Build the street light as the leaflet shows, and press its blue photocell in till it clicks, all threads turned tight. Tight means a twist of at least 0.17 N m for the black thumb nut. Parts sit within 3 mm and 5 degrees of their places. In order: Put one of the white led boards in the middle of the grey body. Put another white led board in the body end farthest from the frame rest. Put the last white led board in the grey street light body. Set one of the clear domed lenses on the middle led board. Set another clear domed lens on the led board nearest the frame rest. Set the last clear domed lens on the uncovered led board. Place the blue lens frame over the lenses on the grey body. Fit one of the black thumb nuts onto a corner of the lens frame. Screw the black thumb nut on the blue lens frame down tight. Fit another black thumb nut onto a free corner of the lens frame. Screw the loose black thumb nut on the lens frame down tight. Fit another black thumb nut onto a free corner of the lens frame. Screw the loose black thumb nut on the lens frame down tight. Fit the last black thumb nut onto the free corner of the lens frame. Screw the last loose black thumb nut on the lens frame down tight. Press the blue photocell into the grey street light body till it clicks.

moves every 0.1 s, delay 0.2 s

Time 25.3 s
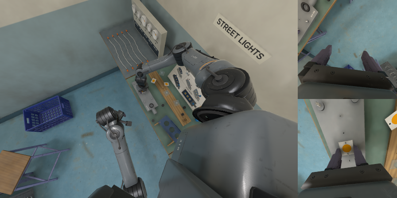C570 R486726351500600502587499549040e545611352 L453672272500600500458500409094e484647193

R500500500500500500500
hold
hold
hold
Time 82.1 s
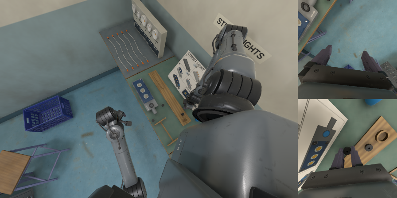C569 R578718321500600500481500402024e589584359 L453667278500600500457500409094e483643199

R462488526500456500500
R460496527499455500500
R462499527500455500500
R463499526500455500500
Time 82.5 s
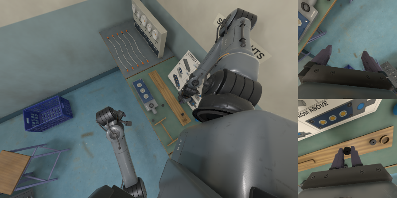C569 R566709330500600500536500407024e587572362 L453667278500600500457500409094e483643199

R464499525500456500500
R464499525500456500500
R465499525500455500500
R466499524500455500500
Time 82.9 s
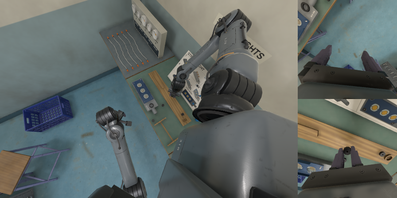C569 R549708341500600500587499451024e585574363 L453667278500600500457500409094e483643199

R466499524500455500500
R466499524501455500500
R466499524501455500500
R466499524500455500500e481511503
